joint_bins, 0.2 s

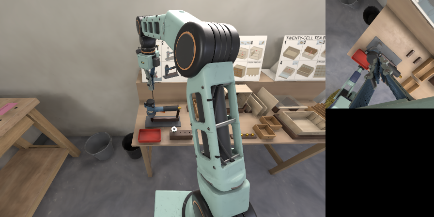R joints -15 32 12 66 -6 83 146, 556 209 1105, -1 -1 -100, 86 -51 0, 3. Torso joints 332. Base. Camera 2 136 1472, 72 1 -70, 2 -100 0

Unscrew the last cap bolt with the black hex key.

136 128 143 130 119 128 46 0 128 128 128 128
